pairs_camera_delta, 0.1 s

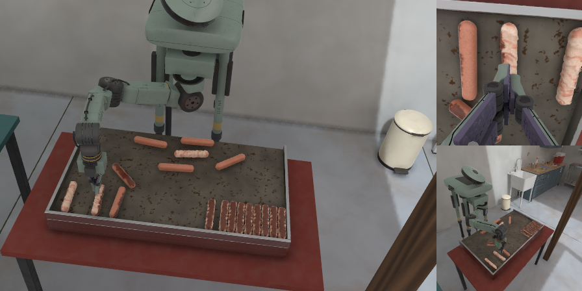R -420 142 1557, -9 73 68, -100 -8 -5, 0. Base. Camera 1284, 9 -73 -68

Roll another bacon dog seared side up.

position x=+2 y=+6 z=+10 rotation rx=-0.3 ry=+1.5 rz=-2.1 grip=+1 | base forward=+0 left=+0 turn_left=+0.0
